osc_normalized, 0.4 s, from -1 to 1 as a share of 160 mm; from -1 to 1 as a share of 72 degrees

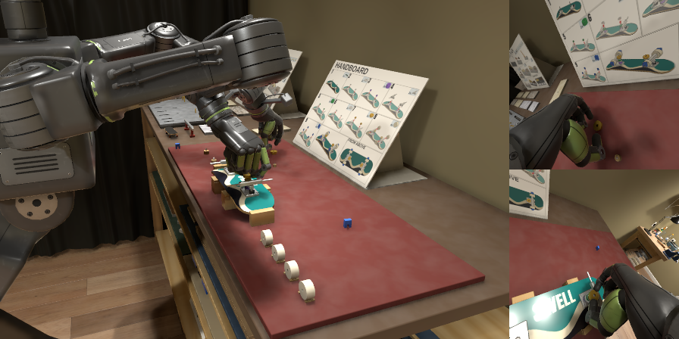R 401 -53 79, 0 1 -100, 63 -78 -1, 7, tips 16 32 106, 18 62 107, 6 45 63, -10 42 56, -22 42 51. L 583 251 33, 0 -1 -100, -76 -65 0, 16, tips 17 -25 106, 17 -69 108, 6 -43 74, -10 -40 66, -21 -39 60. Base. Camera 136 -851 425, 31 88 -36, 94 -34 -1

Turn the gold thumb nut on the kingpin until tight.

[-0.002, 0.008, 0.005, -0.003, -0.009, -0.365, 1.00, -0.010, -0.030, 0.008, -0.006, 0.025, 0.009, 0.000, 0.000, 0.000, 0.000, 0.000, 0.000, 0.000, 0.000, 0.000, -0.001, 0.003, -0.001, 0.000, 0.000, 0.000, 0.66, 0.000, 0.000, 0.000, 0.000, 0.000, 0.000, 0.000, 0.000, 0.000, 0.000, 0.000, 0.000, 0.000, 0.000, 0.000, 0.000, 0.000, 0.000]
